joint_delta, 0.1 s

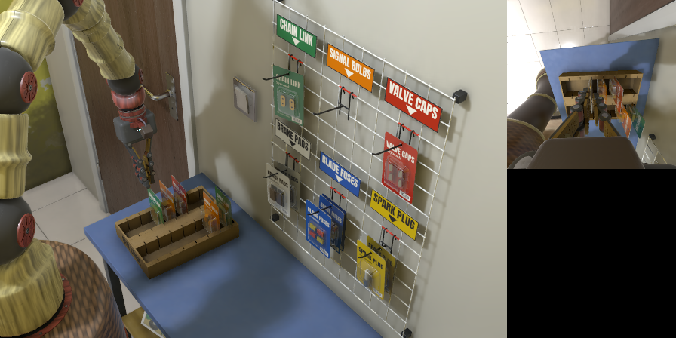R joints -56 32 34 82 -11 40 -36, 372 451 158, 3 -17 -98, 98 20 0, 5. Torso joints 407. Base. Camera 133 -851 1249, 29 71 -64, 92 -39 -1

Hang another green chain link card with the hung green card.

R500514505493497487504511 B500500500
